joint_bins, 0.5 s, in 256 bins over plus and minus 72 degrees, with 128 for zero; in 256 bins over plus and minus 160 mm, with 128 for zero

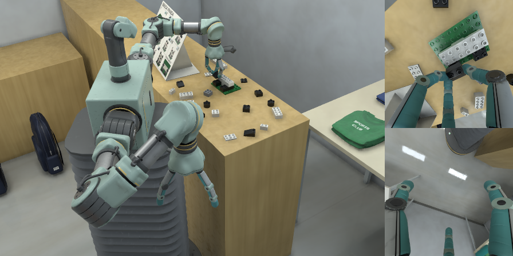R joints 170 80 -131 117 -135 164 118, 277 -440 1246, 0 0 -100, 89 46 0, 142, tips 0 -82 147, 71 41 147, -71 41 147. L joints 78 93 -80 95 -124 107 -89, 331 606 1019, 0 0 -100, 55 -83 0, 18, tips 0 37 146, 5 -5 145, -5 -5 145. Torso joints 435. Base. Camera 371 -1242 2048, -7 80 -59, 100 5 -5

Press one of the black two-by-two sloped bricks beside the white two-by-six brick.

128 128 128 128 128 128 128 255 128 128 128 128 128 128 128 128 128 126 128 125 126 134 119 130 37 128 128 128 128 128 128 128 128 128 128 128 128 128
